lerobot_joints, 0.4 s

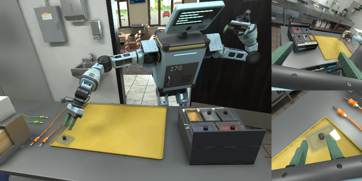R joints 80 89 -79 67 -113 38 46, 429 -832 90, 44 -51 -74, -77 -64 -2, 44. L joints 53 67 49 139 -53 86 33, 235 285 481, 61 -73 -30, -72 -67 19, 110. Torso joints 464. Base. Camera 1218 -518 653, -89 11 -44, 16 98 -7
{"right_j1.pos": 80.1, "right_j2.pos": 88.8, "right_j3.pos": -79.1, "right_j4.pos": 67.2, "right_j5.pos": -112.9, "right_j6.pos": 37.6, "right_j7.pos": 45.7, "right_grip.pos": 40, "left_j1.pos": 53.0, "left_j2.pos": 67.1, "left_j3.pos": 49.1, "left_j4.pos": 138.9, "left_j5.pos": -53.0, "left_j6.pos": 86.1, "left_j7.pos": 33.0, "left_grip.pos": 100, "t1.pos": 464.1, "forward.pos": 0.0, "left.pos": 0.0, "turn_left.pos": 0.0}

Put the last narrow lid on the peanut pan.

{"right_j1.pos": 79.6, "right_j2.pos": 88.4, "right_j3.pos": -79.2, "right_j4.pos": 64.7, "right_j5.pos": -110.6, "right_j6.pos": 36.3, "right_j7.pos": 42.9, "right_grip.pos": 40, "left_j1.pos": 53.0, "left_j2.pos": 67.1, "left_j3.pos": 49.1, "left_j4.pos": 138.9, "left_j5.pos": -53.0, "left_j6.pos": 86.1, "left_j7.pos": 33.0, "left_grip.pos": 100, "t1.pos": 464.2, "forward.pos": -0.1, "left.pos": 0.1, "turn_left.pos": 0.0}
